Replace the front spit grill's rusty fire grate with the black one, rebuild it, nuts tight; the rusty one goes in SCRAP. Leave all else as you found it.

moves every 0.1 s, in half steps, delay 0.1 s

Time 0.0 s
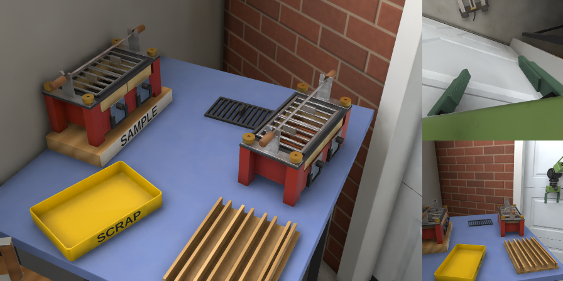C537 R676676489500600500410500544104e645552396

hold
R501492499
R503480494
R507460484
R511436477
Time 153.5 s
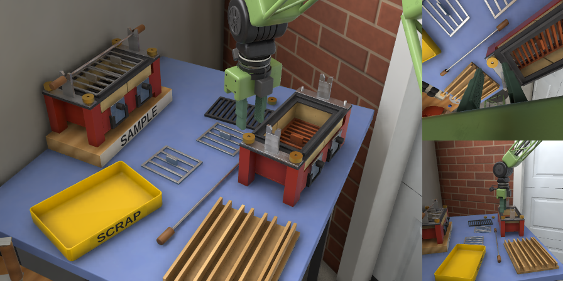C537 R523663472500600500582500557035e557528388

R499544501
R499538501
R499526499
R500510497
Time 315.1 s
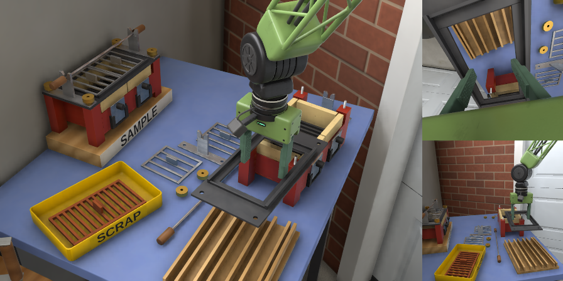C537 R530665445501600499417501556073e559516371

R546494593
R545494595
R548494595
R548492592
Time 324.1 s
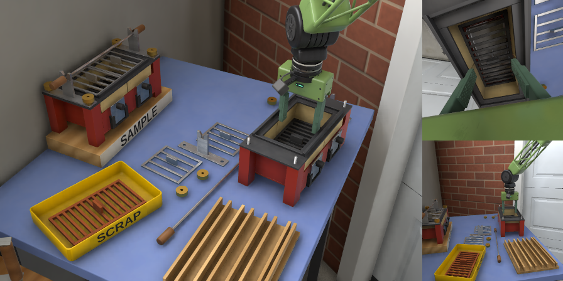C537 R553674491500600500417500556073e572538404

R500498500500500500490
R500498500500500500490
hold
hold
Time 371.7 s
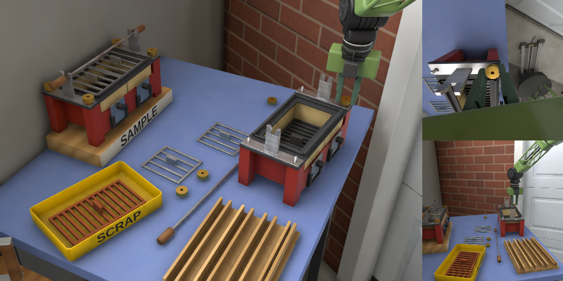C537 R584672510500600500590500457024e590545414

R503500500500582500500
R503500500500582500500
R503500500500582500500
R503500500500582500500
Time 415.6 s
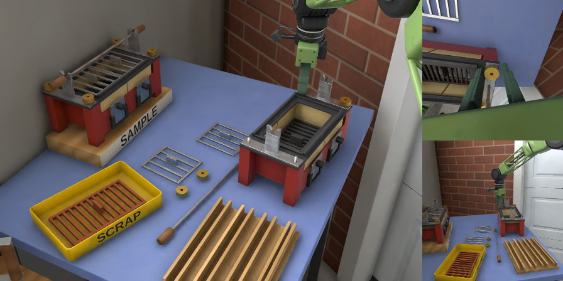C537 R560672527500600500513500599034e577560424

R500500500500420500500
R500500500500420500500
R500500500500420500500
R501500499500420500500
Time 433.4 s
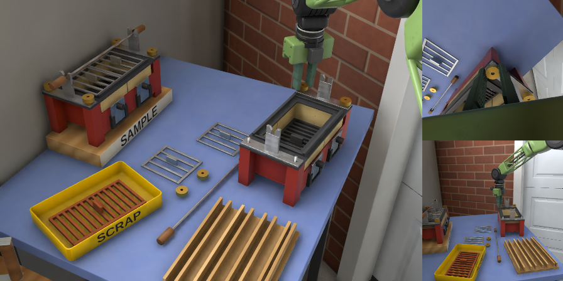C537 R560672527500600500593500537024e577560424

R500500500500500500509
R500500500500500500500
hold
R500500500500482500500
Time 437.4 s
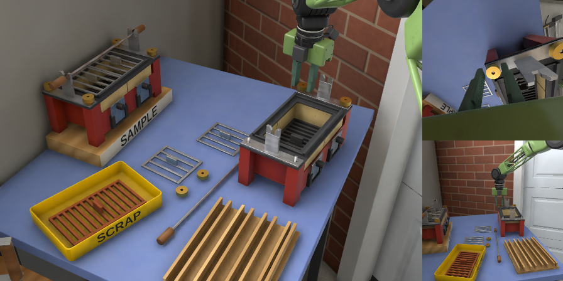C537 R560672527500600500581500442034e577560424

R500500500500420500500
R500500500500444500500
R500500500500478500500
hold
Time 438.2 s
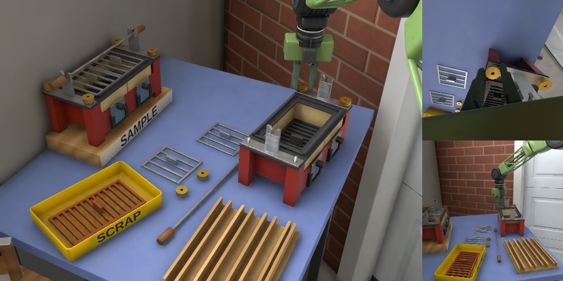C537 R560672527500600500600500495028e577560424

hold
hold
hold
R500500500500524500500
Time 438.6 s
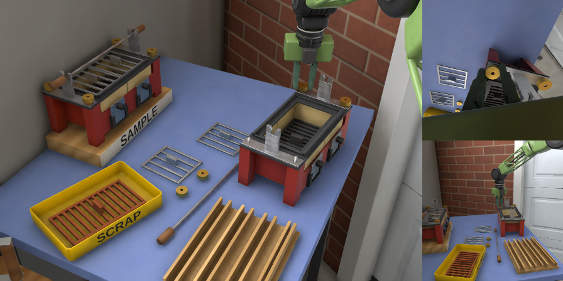C537 R560672527500600500600500494026e577560424

R500500500500558500500
R500500500500576500500
R500500500500580500500
R500500500500582500500
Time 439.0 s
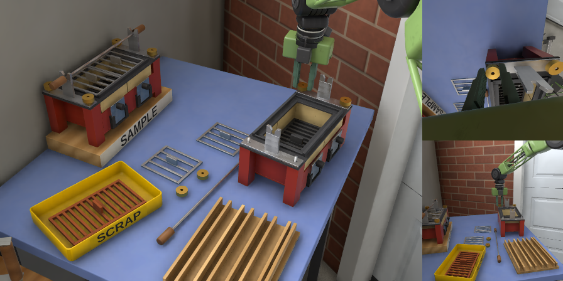C537 R560672527500600500591500459026e577560424

R499500501500582500500
R499500501500580500500
R499500501500580500500
R499500501500580500500
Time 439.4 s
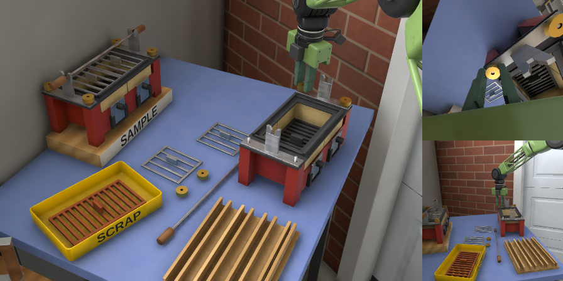C537 R561672527500600500544500410026e577560424

R499500501500580500500
R499500501500580500500
R497500503500580500500
R497500503500582500500
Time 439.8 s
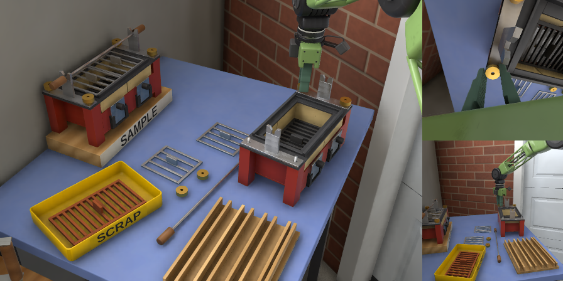C537 R561672527500600500484500401026e577559424

R497500503500582500500
R497500503500580500500
R499500504500580500500
R499500504500580500500
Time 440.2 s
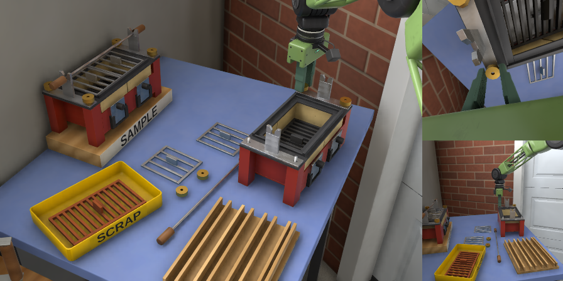C537 R561672526500600499435500424026e577560424

R499500504501580501500
R499500504503580500500
R499500504501582499500
R499500504501582499500
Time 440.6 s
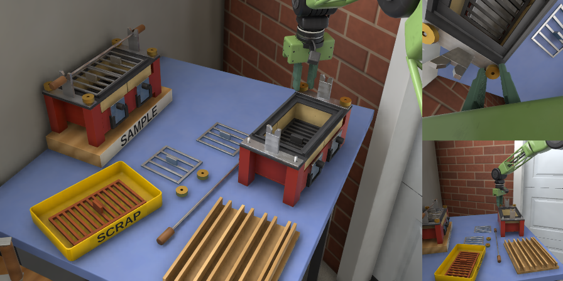C537 R560672526500600499401500483026e577560424

R500500506501580499500
R500500506501580499500
R500500506501580499500
R500500506501580499500
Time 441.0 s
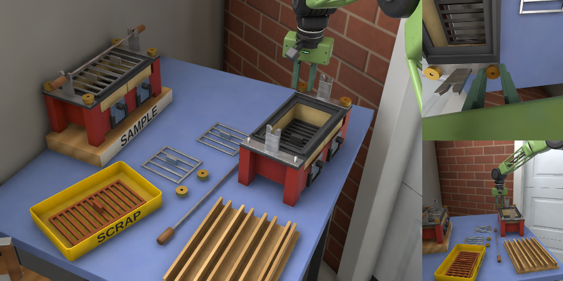C537 R560672526500600499407500537026e577560424

R502500504501580499500
R502500504501580499500
R502500504501580499500
R502500504501582499500
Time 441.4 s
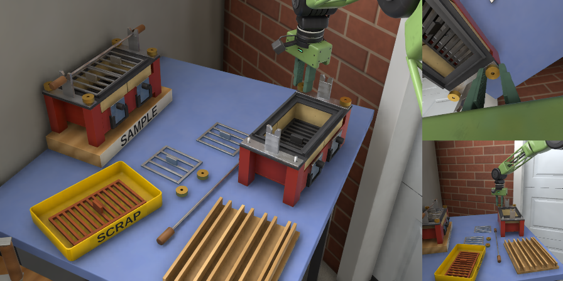C537 R560672526499600499452500588026e577560424

R502500504500582497500
R503500503500580497500
R503500503501580499500
R503500503500580500500
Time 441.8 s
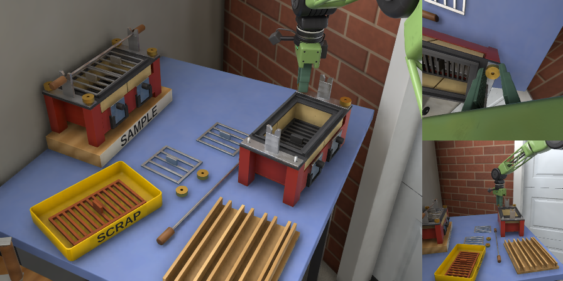C537 R560672527500600500512500599026e577560424

R501500501500580500500
R501500501501580499500
R501500501500580500500
R501500501500582500500
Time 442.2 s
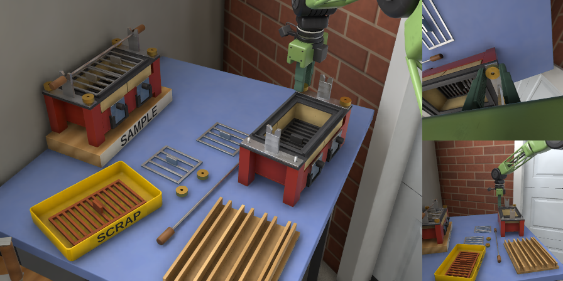C537 R560672527500600500567500574026e577560424

R501500501500578500500
R501500501500550500500
hold
hold
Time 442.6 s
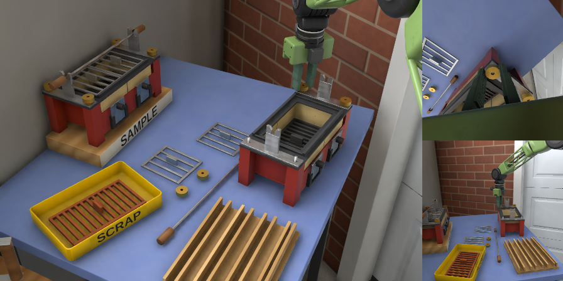C537 R560672527500600500593500537026e577560424

R501500501500500500510
R500500500500500500507
R500500500
hold
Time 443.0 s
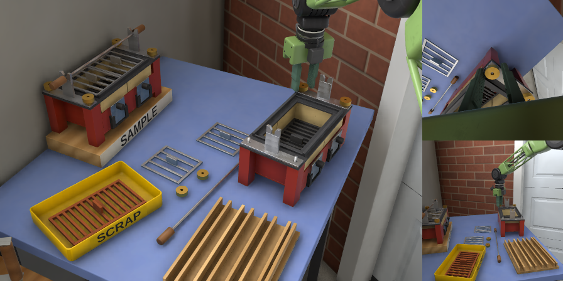C537 R560672527500600500593500536033e577560424

R500500500500494500500
R500500500500468500500
R500500500500438500500
R500500500500422500500
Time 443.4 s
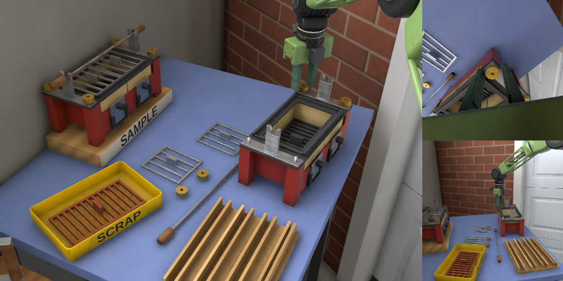C537 R560672527500600500585500552033e577560424

R500500500500420500500
R500500500500420500500
R500500500500420500500
R500500500500420500500
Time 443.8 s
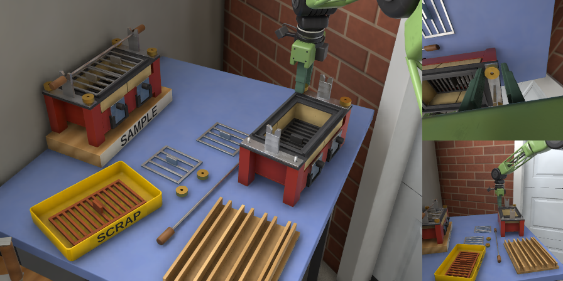C537 R560672527500600500540500592033e577560424

R500500500500418500500
R500500500500418500500
R500500500500420500500
R500500500500420500500
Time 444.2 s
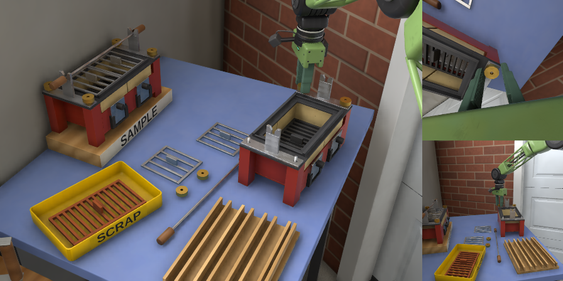C537 R560672527500600500479500598033e577560424

R500500500500420500500
R500500500500420500500
R500500500500420500500
R500500500500420500500
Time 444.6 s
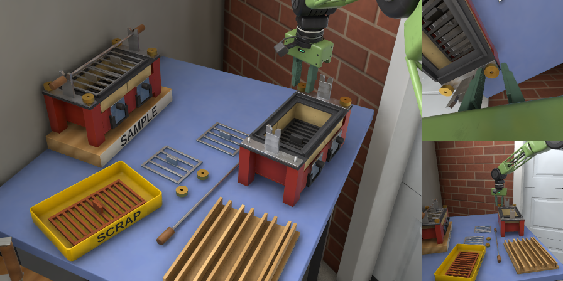C537 R560672527500600500426500568033e577560424

R501500499500420500500
R501500499500420500500
R500500500500420500500
R499500501500418500500
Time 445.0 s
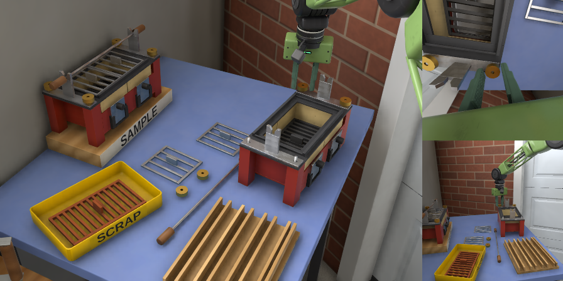C537 R560672527500600500401500513033e577560424

R500500500500418500500
R500500500500420500500
R500500500500420500500
R500500500500420500500
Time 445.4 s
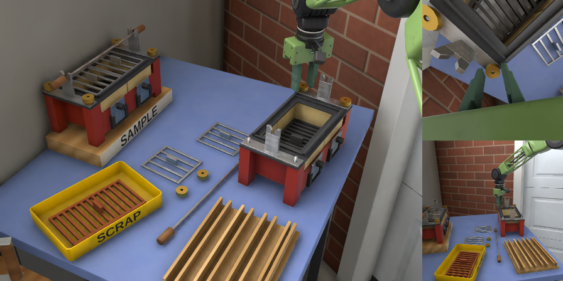C537 R560672527500600500409500459033e577560424

R500500500500420500500
R500498500500420500500
R500500500500420500500
R500500500500420500500
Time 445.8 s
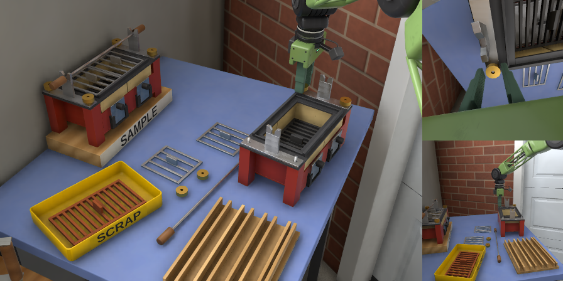C537 R560672527500600500456500410033e577560424

R500500500500420500500
R500500500500418500500
R500500500500418500500
R500500500500420500500
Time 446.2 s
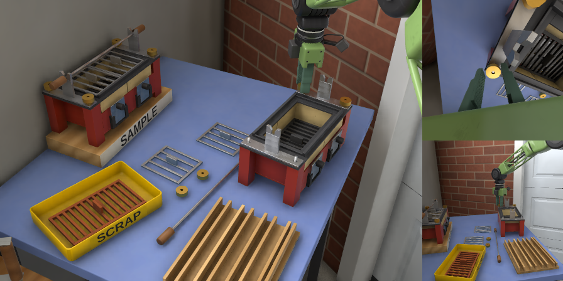C537 R560672527500600500517500401033e577560424

R500500500500420500500
R500500500500420500500
R500500500500420500500
R500500500500420500500
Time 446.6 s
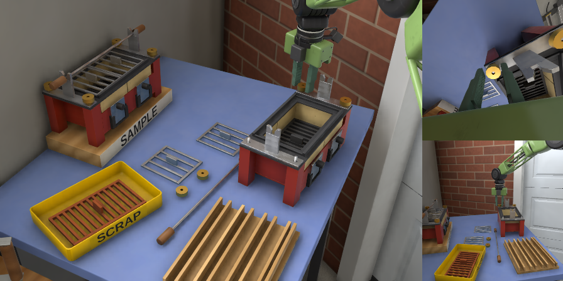C537 R560672527500600500570500429033e577560424

R500500500500420500500
R500500500500420500500
R500500500500426500500
R500500500500456500500
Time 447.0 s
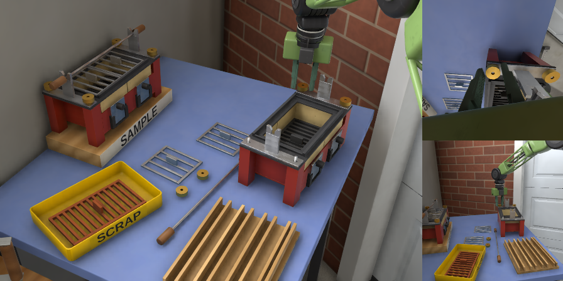C537 R560672527500600500598500482033e577560424

hold
hold
R500500500500500500467
hold
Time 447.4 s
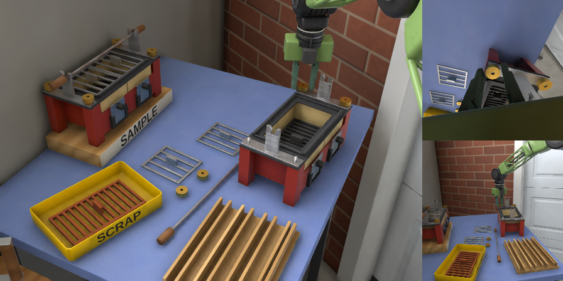C537 R560672527500600500600500495033e577560424

hold
hold
hold
hold
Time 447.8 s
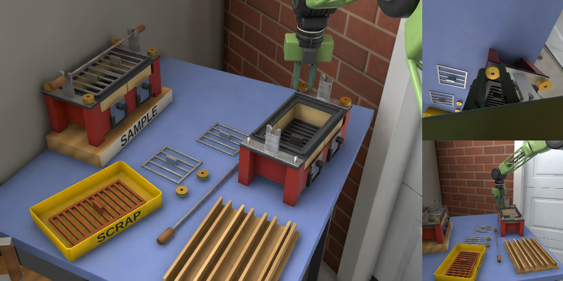C537 R560672527500600500600500495025e577560424

R500500500500508500500
R500500500500538500500
R500500500500568500500
R500500500500580500500
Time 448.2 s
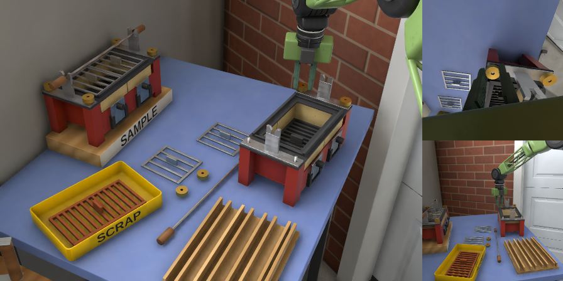C537 R560672527500600500598500482024e577560424

R500500500500580500500
R500500500500580500500
R499500501500580500500
R499500501500580500500
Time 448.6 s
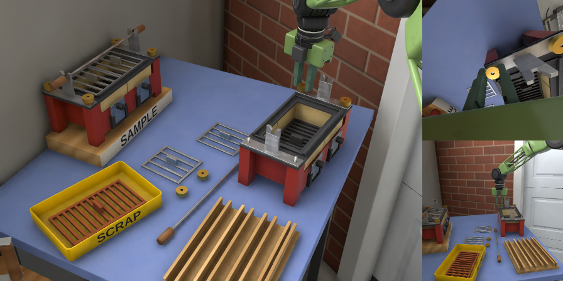C537 R560672527500600500564500424024e577560424

R499500501500580500500
R499500501500582500500
R499500501500582500500
R497500503500580500500
